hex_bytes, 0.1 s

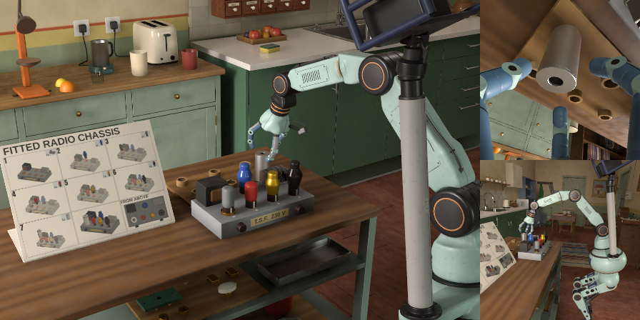R 84 737 1828, -24 94 25, -72 0 -69, 67, tips 0 -41 147, 36 21 147, -36 21 146. Base. Camera 854, 0 39 92, 100 0 0

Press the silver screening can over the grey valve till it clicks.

7FF80689A8008008009608008388017E37F780181D7F1801800800800
